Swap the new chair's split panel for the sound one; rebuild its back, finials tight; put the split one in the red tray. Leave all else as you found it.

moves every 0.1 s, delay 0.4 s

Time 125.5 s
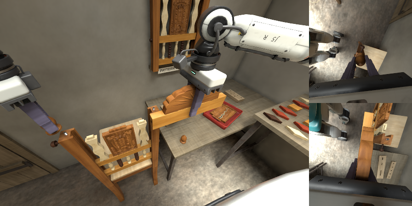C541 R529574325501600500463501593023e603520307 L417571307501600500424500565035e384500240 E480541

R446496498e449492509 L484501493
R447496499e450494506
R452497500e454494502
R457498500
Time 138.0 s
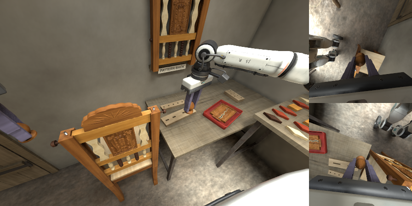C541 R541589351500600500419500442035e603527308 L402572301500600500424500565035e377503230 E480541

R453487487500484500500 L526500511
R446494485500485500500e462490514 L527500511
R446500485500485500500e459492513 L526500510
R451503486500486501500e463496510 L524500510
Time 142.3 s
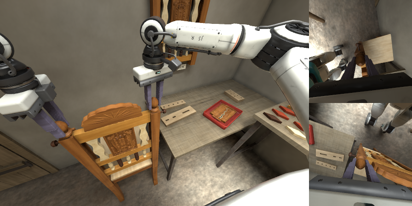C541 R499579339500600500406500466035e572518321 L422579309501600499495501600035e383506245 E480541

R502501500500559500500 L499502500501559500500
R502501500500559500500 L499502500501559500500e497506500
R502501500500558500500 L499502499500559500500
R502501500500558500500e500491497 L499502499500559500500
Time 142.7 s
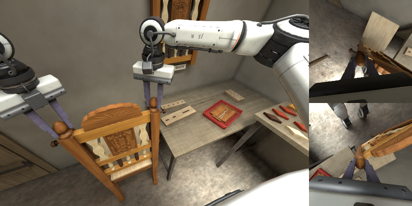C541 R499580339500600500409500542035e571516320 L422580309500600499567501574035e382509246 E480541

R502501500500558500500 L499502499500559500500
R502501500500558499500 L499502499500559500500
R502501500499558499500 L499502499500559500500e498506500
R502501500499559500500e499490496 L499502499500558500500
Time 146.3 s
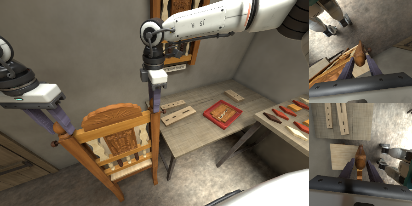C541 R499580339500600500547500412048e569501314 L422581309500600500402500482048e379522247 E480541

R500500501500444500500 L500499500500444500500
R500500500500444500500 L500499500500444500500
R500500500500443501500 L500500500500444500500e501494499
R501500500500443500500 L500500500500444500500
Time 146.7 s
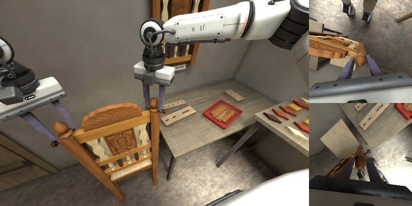C541 R499580339500600500598500479048e570505316 L422581309500600500450500414048e379520247 E480541

R500500500500444500500 L500500500500444500500e501492498
R500500500500444500500 L500500500500444500500
R500500500500443500500e500506502 L500499500500444500500
R500500500500443500500 L501500500500444500500
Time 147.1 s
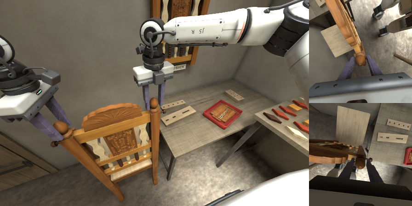C541 R499580339500600500579500561048e571510318 L422580309499600500533500406048e380517247 E480541

R500500500500444500500 L500500500500444500500
R500500500500444500500 L500500500500445500500e502492498
R500500500500443500500e500504501 L500500500500445500500
R500500499500443500500 L500499500500444500500
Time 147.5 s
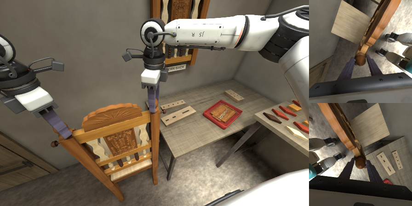C541 R499580339500600500504500600048e571513319 L422580309499600500593500464048e381515247 E480541

R500500500500444500500 L500500500500444500500
R500500500500444500500 L500500500500444500500
R500500500500443500500 L501500500500444500500e503491499
R500500500500443500500 L501500500500444500500
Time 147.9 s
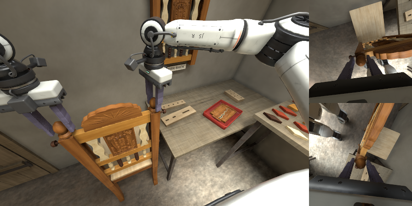C541 R499580339500600500426500568048e572515320 L422580309500600499589500546048e381511246 E480541

R500500500500444499500e499503501 L500500500500444500500
R500500500500444499500 L500500500500444500500
R499499500500445500476 L500499500499446500476
R500500500500463500500 L500500500500464500500
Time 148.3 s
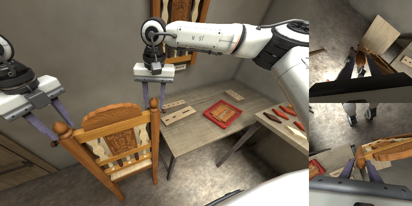C541 R499580339499600500401499487048e572519321 L422580309500600500522500597048e382508245 E480541

R501501500500485500500 L500500500500486500500
R500500500
hold
L500500500500500500500
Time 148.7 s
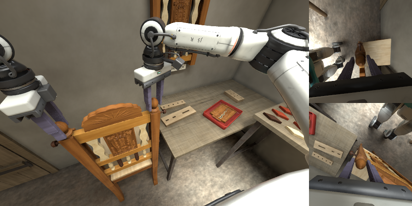C541 R499580339500600500441500419048e571521321 L422580309500600500445500584048e383505245 E480541

R500500501501502500500 L500500500500502500500
R500500501501521500500 L500500500500520500500e500500500
R500500501500544500500e500492498 L500500500500543500500
R500500501500555500500 L500500500500555500500
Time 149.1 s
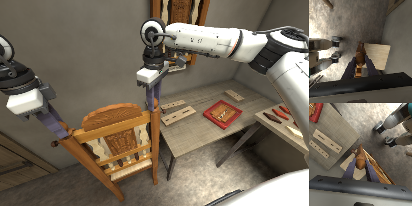C541 R499580339500600500447500415035e572521321 L422580309500600500440500580034e383505245 E480541

R500500501500558500500 L500500500500558500500
R501500501500559500500 L500500500500559500500
R501500501500559500500 L500500500500558500500e498506501
R501500501500559500500 L500500500500558500500
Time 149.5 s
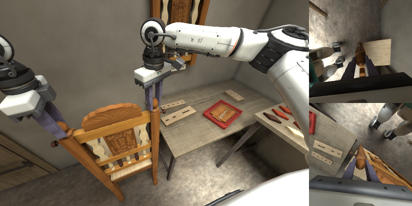C541 R499580339500600500422500437035e572519321 L422580309500600500469500595034e383506245 E480541

R502500501500559499500e499491498 L500500499500558500500
R502500501500559499500 L500500499500558500500
R502500501500559500500 L500500499500559500500
R502500501500559499500 L500500499500558500500
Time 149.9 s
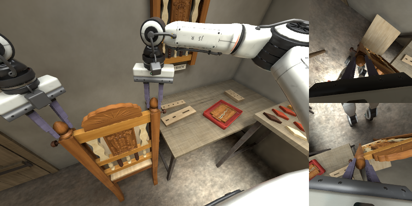C541 R499580339500600500405500531035e572517320 L422580309500600499564500577034e382511246 E480541

R503500501500559499500e499490497 L500500499500558500500e498505499
R503500500500559500500 L499500499500558500500
R503500500500559500500 L499500499500558500500
R503500500499559499500 L499500499500558500500
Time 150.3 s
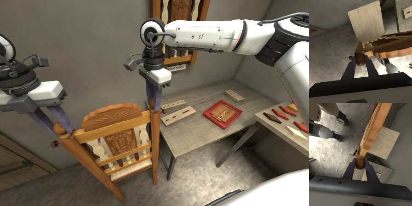C541 R499580339500600500465500594035e571514320 L422580309499600500600501499034e381515247 E480541

R503500499499559499500e498489496 L499500499500559500500e498504499
R502500499499559500500 L499500499500559500500
R502500499499559500500 L499500499500558500500
R502500499499559500500 L498500499500558500500
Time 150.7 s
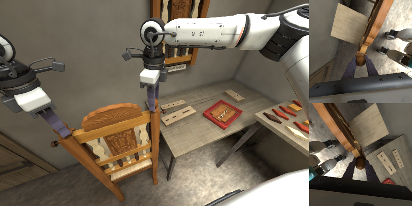C541 R499580339499600500551500586035e571510318 L422580309500600500562500421034e380517247 E480541

R502500499500559500500 L498500499500558500500e499504500
R501500499500559500500e498488495 L498500500500558500500
R501500499500559500500 L498500500500558500500
R501500499500559500500 L498500500501558500500
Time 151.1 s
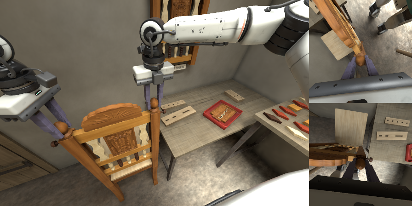C541 R499580340500600500599500514035e570506317 L422580309500600500477500403034e379520247 E480541

R501500499500559500500 L499500500501558500500
R500500499500558500500e495486493 L499500500501558500500e500503500
R500500499500557500500 L499500500500556500500
R500500500500538500500 L499500500500538500500
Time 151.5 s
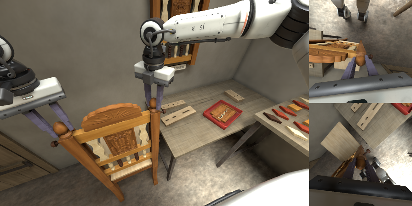C541 R499580340500600500572500431035e569502315 L422580309500600500410500457034e379522247 E480541

R500500500500515500500 L499500500500515500500
hold
hold
R500500500500499500513 L499500500500499500513
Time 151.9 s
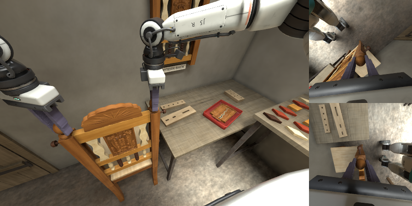C541 R499580339500600500503500400035e568497313 L422580309500600500405500532034e379523248 E480541

hold
hold
hold
hold
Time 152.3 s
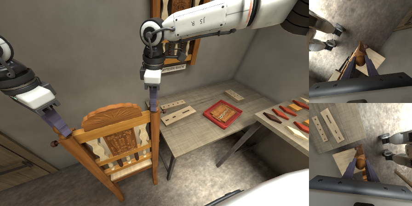C541 R499580339500600500490500401035e567496312 L422580309500600500410501544034e379523248 E480541

hold
R500499500500499500500 L501500500500499500500
R500499500500480500500 L500500500500480500500
R500500500500457500500 L500500500500456500500
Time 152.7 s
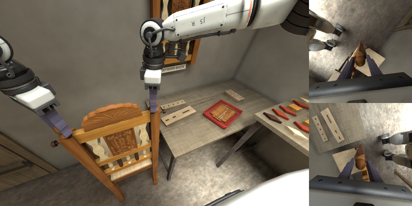C541 R499580339500600500491500400048e568496312 L422580309500600500410500544047e379523248 E480541

R500501500500445500500 L500500500500445500500e500493498
R500500500500442500500 L500500500500443500500
R500500500500442500500 L500500500500442500500
R500500501500442500500 L500500500500441500500
R500500501500442500500e502508503 L500500501500441500500e501494499
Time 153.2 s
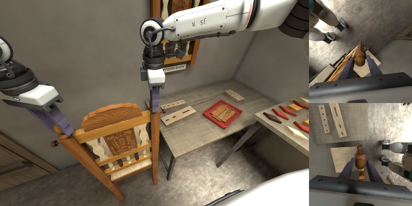C541 R499580339500600500533500406048e569500314 L422580309500600500400500502047e379522247 E480541

R500500500500442500500 L500500500500442500500
R500500499500442500500 L500500500500442500500
R500500500500442500500 L500500500500442500500
R500501500500442500500 L500500500500442500500e501492498
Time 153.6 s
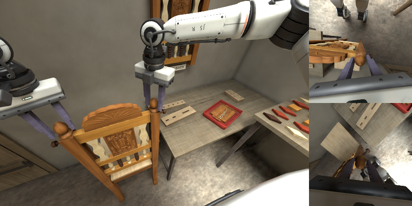C541 R499580339500600500594500467048e570505316 L422580309500600500436500423047e379520247 E480541

R500500500500442501500 L500500500500442500500
R500500500500441500500e501506502 L501500500500442500500
R500500500500441500500 L501500500500442499500
R500500500500442500500 L500500500500442500500
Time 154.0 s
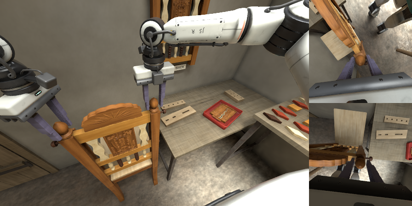C541 R499580339500600500590500543048e571508318 L422580309499600500509500400047e380519247 E480541

R500500500500442500500 L499500500500442500500e502491498
R500501500500442500500 L500500500500442500500
R500500500500442500500e501504501 L500499500500442500500
R500500500500442500500 L501500500500442500500
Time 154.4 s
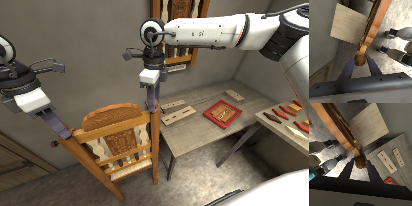C541 R499580339500600500511500599048e572513319 L422580309500600500589500454047e380515247 E480541

R500500500500442500500 L501500500500442500500
R500500500500442500500 L500500500500442500500
R500500500500442500500 L500500500500442500500e503490498
R500500500500442500500 L500500500500442500500
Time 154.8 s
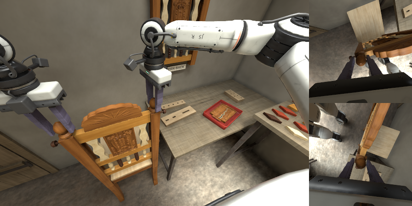C541 R499580339500600500430500571048e572516320 L422580309500600500591500540047e381512246 E480541

R500500500500442499500e499503501 L500499500500442500500
R500500500500442499500 L500500500499442500500
R499500500500443500476 L500500500499443500477
R500500500500462500500 L500500500500462500500
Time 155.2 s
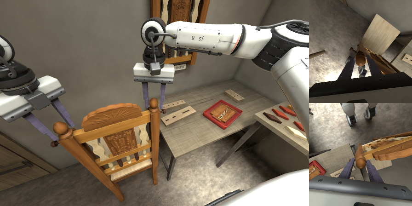C541 R499580339500600500400500490048e572519321 L422580309500600500526500597047e382508245 E480541

R501500500500486500500 L500500500500485500500
R500500500
hold
hold
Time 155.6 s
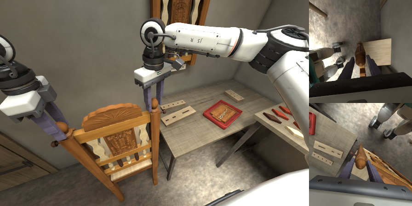C541 R499580339500600500436500423048e572521321 L422580309500600500451500587047e383506245 E480541

R500500501500501500500 L500500500500502500500
R500500501500520500500 L500500500500521500500
R500500501501544500500e501493498 L500500500500544500500
R500500501501556500500 L500500500500555500500e498506501
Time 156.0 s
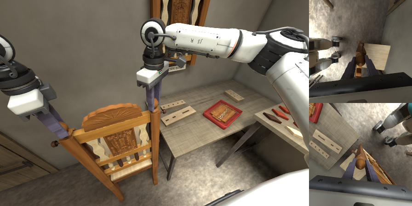C541 R499580339500600500446500416035e572521321 L422580309500600500440500580035e383505245 E480541

R500500501500559500500 L500500500500558500500
R501500501500559500500 L500500500500558500500
R501500502500559500500 L500500500500558500500
R501500502500559500500e500492498 L500500499500558500500
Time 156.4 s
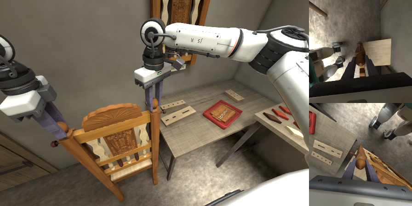C541 R499580339500600500416500446035e572519321 L422580309500600500480500598035e383507245 E480541

R502500502500559500500 L500500499500558500500
R502500501500559499500 L500500499500558500500e498505500
R502500501500560499500 L500500499500558500500
R502500501500560499500 L499500499500559500500
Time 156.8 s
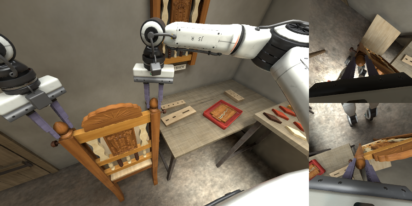C541 R499580339500600500405500531035e572517320 L422580309500600499564500577035e382512246 E480541

R503500501500559499500e500491497 L499500499500559500500
R503500500500559500500 L499500499500558500500
R503500500500559499500 L499500499500558500500e498504499
R503500500499559499500 L499500499500558500500
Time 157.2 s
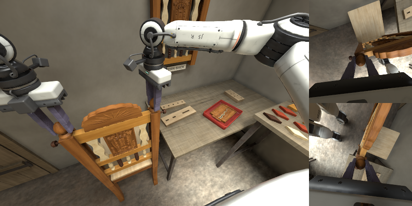C541 R498580339500600500465500594035e571514320 L422580309499600500600501499035e381515247 E480541

R503500499499559500500e500490496 L499500499500558500500
R502500499499559500500 L499500499500558500500
R502500499499559500500 L499500499500558500500e499504500
R502500499499559500500 L499500499500558500500
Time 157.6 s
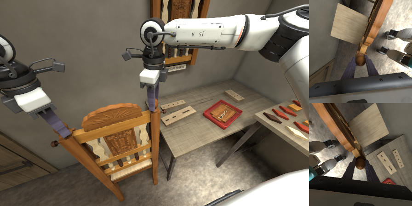C541 R498580339500600500551500586035e571511318 L422580309500600500561500421035e380517247 E480541

R502500499499559500500 L499500500500558500500
R501500498499560500500 L499500500500558500500
R501500499500560500500e498487495 L499500500501558500500e499503499
R501500499500559500500 L499500500501558500500
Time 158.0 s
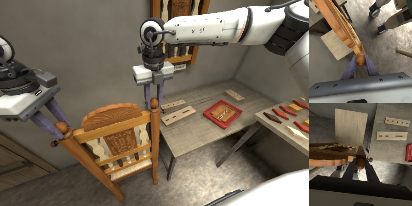C541 R499580340500600500597500525035e571507317 L422580309500600500488500401035e380519247 E480541

R500500499500558500500 L499500500500558500500
R500500499500558500500 L499500500500558500500
R500500499500557500500e496487493 L499500500500557500500e499503500
R500500500500538500500 L499500500500539500500
